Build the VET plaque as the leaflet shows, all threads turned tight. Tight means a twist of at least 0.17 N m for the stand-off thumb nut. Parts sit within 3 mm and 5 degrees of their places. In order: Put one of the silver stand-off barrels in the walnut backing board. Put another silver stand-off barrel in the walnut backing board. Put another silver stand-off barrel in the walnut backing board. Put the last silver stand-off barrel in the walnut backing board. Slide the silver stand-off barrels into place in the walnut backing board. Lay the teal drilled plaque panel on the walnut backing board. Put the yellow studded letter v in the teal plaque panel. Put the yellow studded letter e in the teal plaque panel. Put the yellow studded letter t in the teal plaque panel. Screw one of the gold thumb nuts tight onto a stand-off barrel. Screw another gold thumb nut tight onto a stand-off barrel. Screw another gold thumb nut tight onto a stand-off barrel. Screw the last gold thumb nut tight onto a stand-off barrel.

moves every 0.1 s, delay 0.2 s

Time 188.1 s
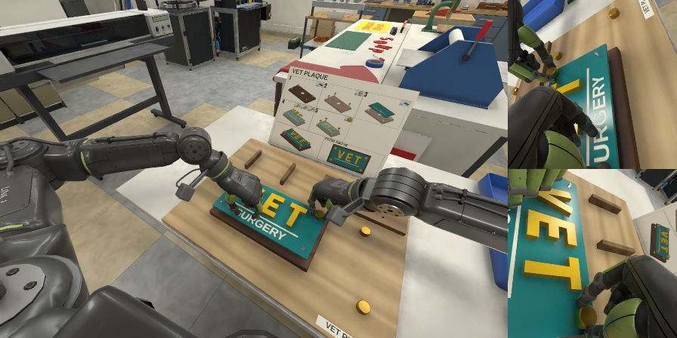C544 R546614329500600500454500589003t504534625i527559626m507545575r490541567l478540561e619558263 L498613330502600501403501522018t514477624i515431625m506457574r490460566l479461559e402563319

Rt511508497i494492497
Rt510509497i496491497 Lt504499500i500501500
Li500500499
Rt503499500i498501500
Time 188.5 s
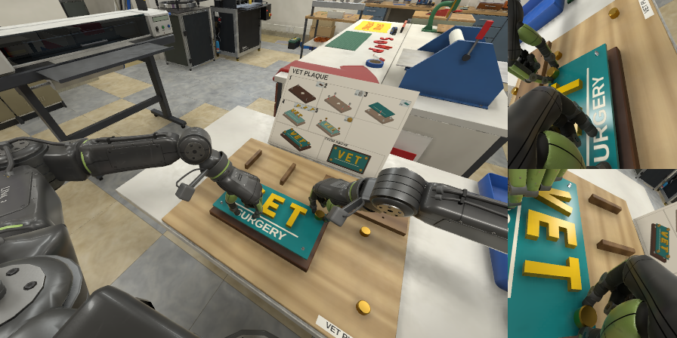C544 R546614329500600500454500589009t512530625i519563626m507545575r490541567l478540561e619558263 L498613330501600501403501522018t514477624i515430625m506457574r490460566l479461559e402563319

Rt502496500i499504500 Li500500501
Rt501495500i499505500
Rt496497500i503503500
Rt489500500i510500500 Lt504499501
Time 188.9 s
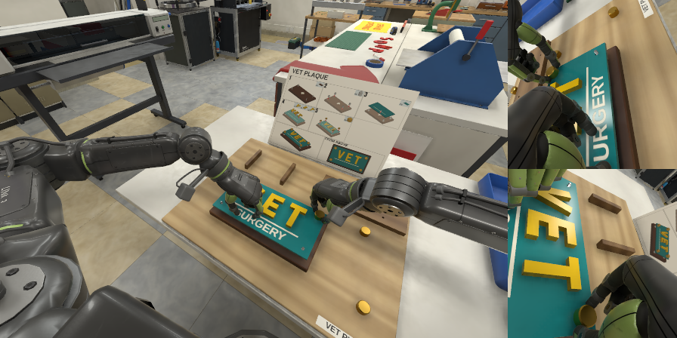C544 R546614329500600500455500589012t517528625i515565626m507545575r490541567l478540561e619558263 L498613330501600501403500522018t515476624i515429624m506457574r490460566l479461559e403563319

Rt484505500i514495500
Rt486508500i513493500 Li499499501
Rt494509500i506492500
Rt503510499i499491498 Li500498500
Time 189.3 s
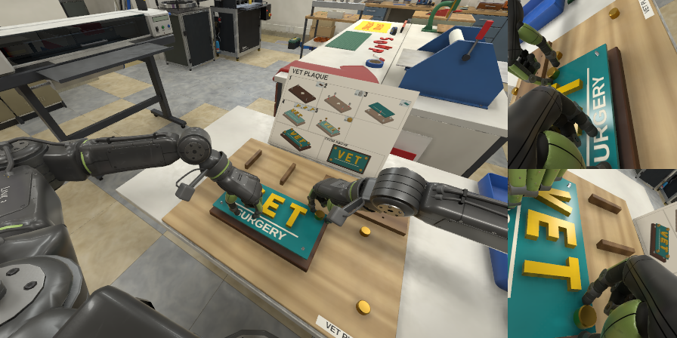C544 R546614329500600500455500589015t507526625i525566626m507545575r490541567l478540561e619558263 L498613330502600501403501522018t515476624i515430625m506457574r490460566l479461559e402563319

Rt508511499i494489498 Lt505500500i500498500
Rt509506500i494492498
Rt508505500
Rt509505499i495493497 Li499498501
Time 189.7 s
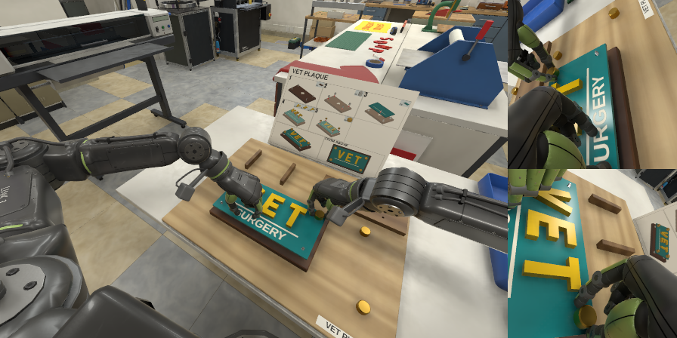C544 R546614329500600500455500589001t502536624i530558626m507545575r490541567l478540561e619558263 L498613330501600501403501522018t515476624i515430625m506457574r490460566l479461559e402563319

Rt509505498i494494497 Lt505501501
Rt510505498i493494497
Rt511506498i493493497
Rt511507498i494492497 Li499497500
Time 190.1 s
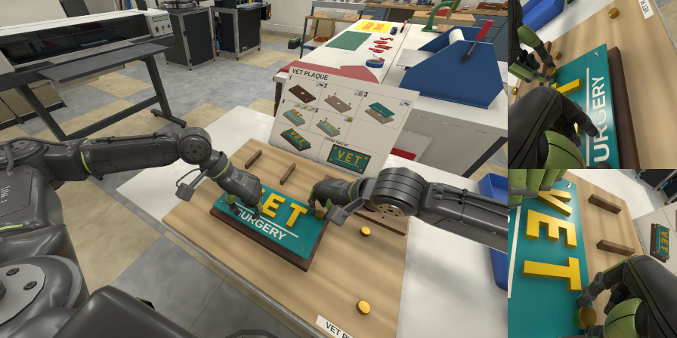C544 R546614329500600500454500589004t504533625i526560626m507545575r490541567l478540561e619558263 L498613330501600501403501522018t515477624i515430625m506457574r490460566l479461559e402563319

Rt511509497i495491497 Lt505502501
hold
Rt505500500i497500500
Rt503497500i498503500
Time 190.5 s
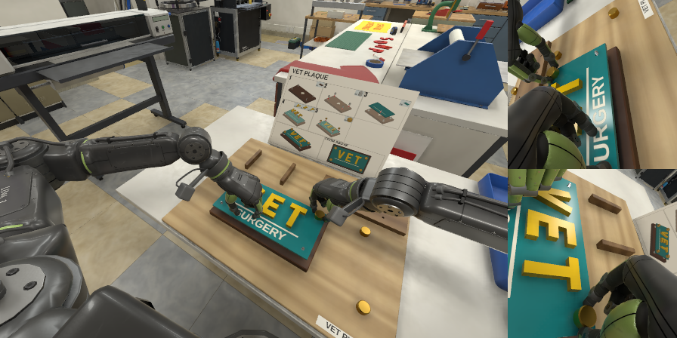C544 R546614329500600500455500589010t512530625i518563626m507545575r490541567l478540561e619558263 L498613330501600501403501523018t515476624i515430625m506457574r490460566l479461559e403563319

Rt503495500i499505500
Rt499496500i501503500 Lt504503501
Rt492499500i508501500 Li500497501
Rt485504500i513497500
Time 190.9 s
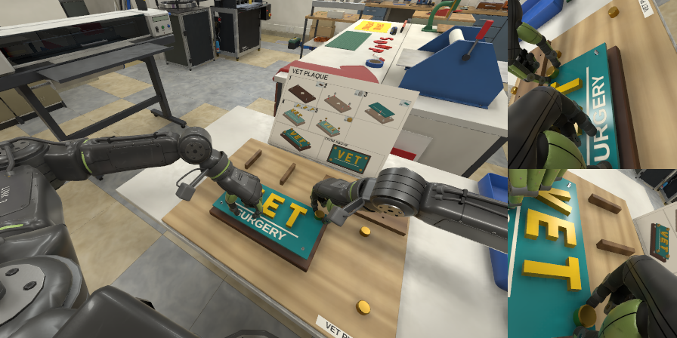C544 R546614329500600500455500589014t517527625i515566626m507545575r490541567l478540561e619558263 L498613330501600501403500522018t515476624i515429625m506457574r490460566l479461559e403563319

Rt485507500i515494500 Lt504504501
Rt491508499i509493499
Rt499509499i501491498
Rt506510499i495490498
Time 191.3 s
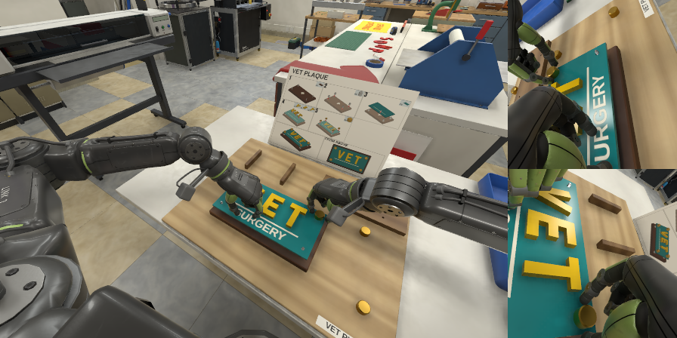C544 R546614329500600500455500589012t503528625i528565626m507545575r490541567l478540561e619558263 L498613330501600501403501522018t516476624i515429625m506457574r490460566l479461559e403563319

Rt508510499i494490498
Rt508505500i495492498
Rt508505500i495493498 Lt503505500
Rt509505499i494493497
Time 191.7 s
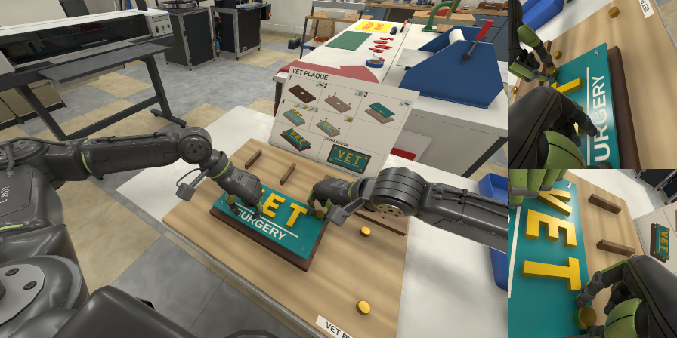C544 R546614329500600500455500589001t502535624i529558626m507545575r490541567l478540561e619558263 L498613330501600501403501522018t516476624i515429625m506457574r490460566l479461559e403563319

Rt510505498i494494497 Lt503505501
Rt511506498i493493497
Rt511507498i494493497 Li499496502
Rt510508497i494492497
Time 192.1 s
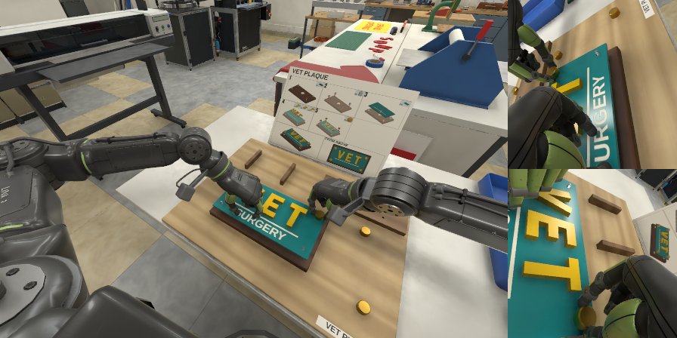C544 R546614329500600500454500589005t506532625i525561626m507545575r490541567l478540561e619558263 L498613330502600501403501522019t515477624i515430625m506457574r490460566l479461559e402563319

Rt509509497i496491497
Rt507510497
Rt503498500i498502500
Rt501495500i498505500
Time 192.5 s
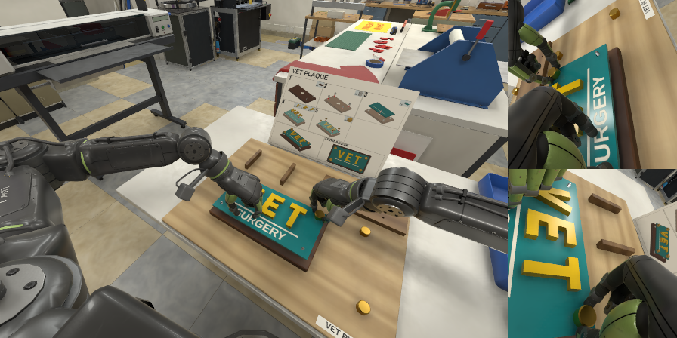C544 R546614329500600500455500589010t515530624i517563626m507545575r490541567l478540561e619558263 L498613330502600501403502522019t516478624i515431626m507457574r490460566l479461559e402563318

Rt500495500i499505500 Lt501503501i500494500
Rt494497500i505503500
Rt488501500i512499500
Rt484506500i515494500
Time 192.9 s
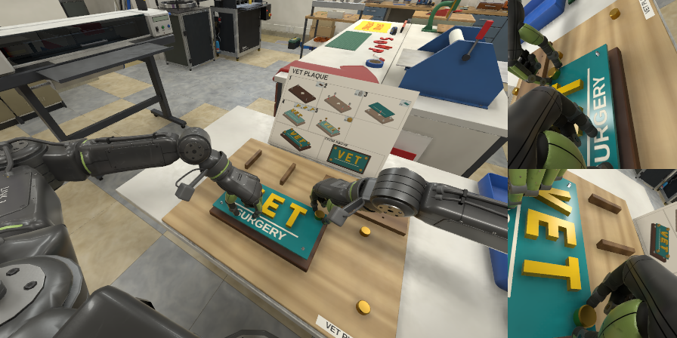C544 R546614329500600500455500589016t517526625i515567626m507545575r490541567l478540561e619558263 L498613330502600501403502522019t516478624i515430626m507457574r490460566l479461559e402563318

Rt488508500i511492500 Lt500504501
Rt496509499i504492499
Rt504510499i497491498
Rt508511499i494489498
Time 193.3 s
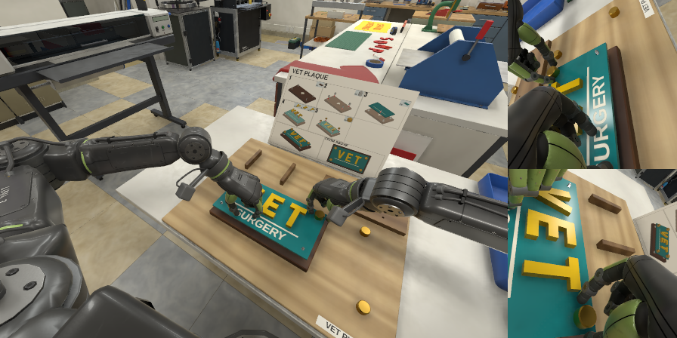C544 R546614329500600500455500589010t501529625i530563626m507545575r490541567l478540561e619558263 L498613330501600501402501522019t516477624i515429625m506457574r490460566l479461559e402563319

Rt508506500i494492498 Lt499504501
Rt508505500i495493498
Rt508505499i495494497
Rt510505498i495494497 Lt499505500
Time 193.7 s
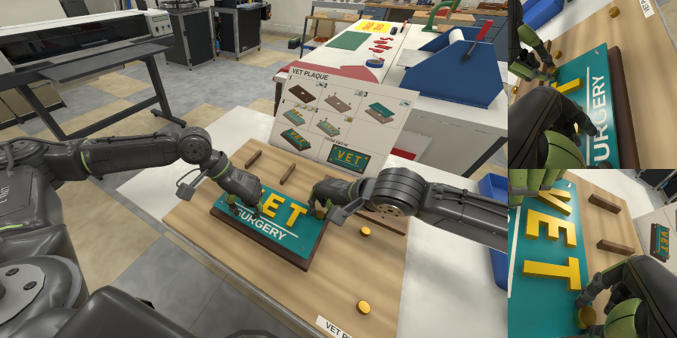C544 R546614329500600500455500589002t503535625i528558626m507545575r490541567l478540561e619558263 L498613330501600501402501522019t516477624i515429625m506457574r490460566l479461559e403563319

Rt510506498i494494497
Rt511506498i494493497
Rt511508497i494492497 Lt498504501
Rt510509497i495491497
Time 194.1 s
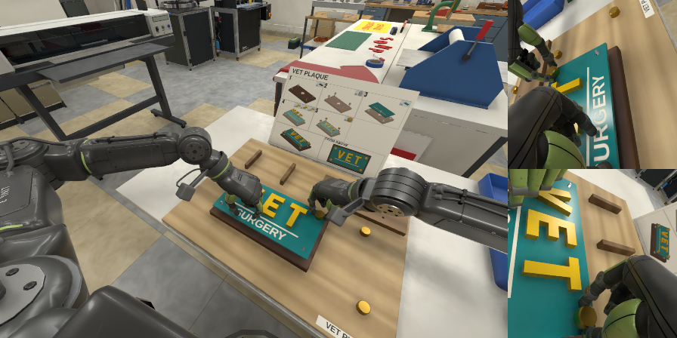C544 R546614329500600500454500589006t507532624i524561626m507545575r490541567l478540561e619558263 L498613330501600501402501522020t516477624i515429625m506457574r490460566l479461559e402563319

Rt508510497
Rt504499500i497501500 Li501495502
Rt502496500i498504500
Rt502495500i499505500
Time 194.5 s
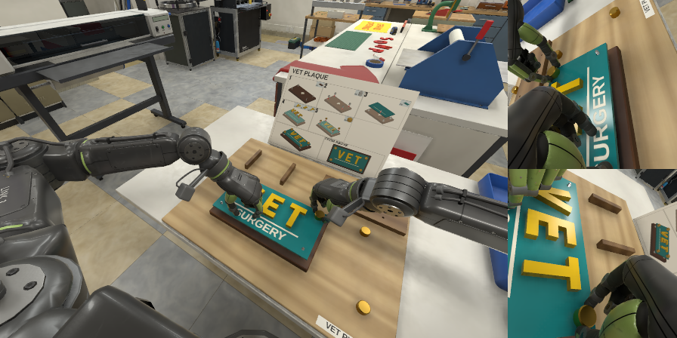C544 R546614329500600500455500589010t515529624i517563626m507545575r490541567l478540561e619558263 L498613330501600501402501522019t516477624i515429625m506457574r490460566l479461559e402563318

Rt497497500i502504500 Lt497503501
Rt491500500i509501500
Rt485504500i514496500
Rt485507500i514493500
